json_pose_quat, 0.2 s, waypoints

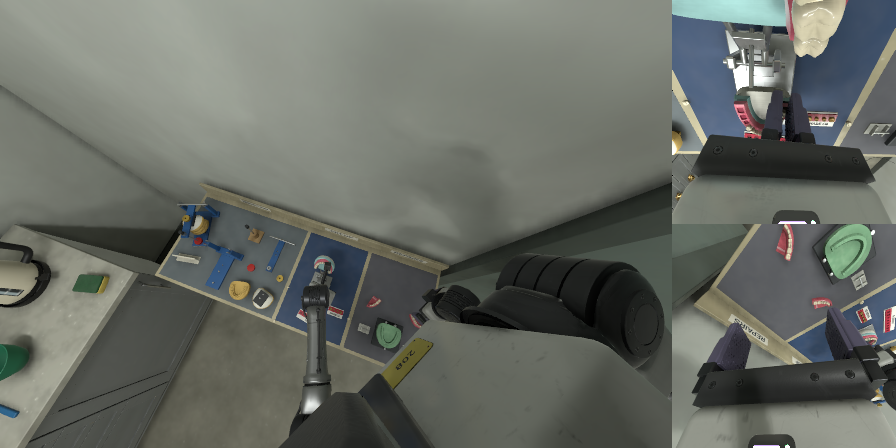R 20 -260 222, 0 0 -100, 0 100 0, 94. L 279 -38 57, 7 -15 -99, -92 -40 0, 8. Base. Camera 202 -36 961, 27 -23 -94, -65 -76 0
{"right": {"position": [0.020, -0.260, 0.222], "rotation": [0.000, 0.000, -1.000, 0.000], "gripper": 0.094}, "left": {"position": [0.279, -0.038, 0.057], "rotation": [0.045, 0.835, -0.544, 0.071], "gripper": 0.008}, "base": [0.000, 0.000, 0.000]}

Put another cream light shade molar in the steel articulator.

{"right": {"position": [0.020, -0.260, 0.223]}, "left": {"rotation": [0.046, 0.834, -0.544, 0.075], "gripper": 0.023}}
